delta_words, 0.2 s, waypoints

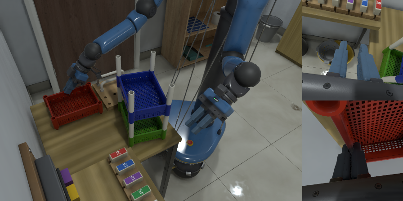R -338 767 786, -56 76 -32, 50 0 -86, 6. L 166 568 446, -65 64 -40, -53 0 85, 21. Base. Camera 1582, 5 72 70, 100 -6 0

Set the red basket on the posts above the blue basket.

R up 31 near 1 ccw 2 close 6 L right 0 B500500500
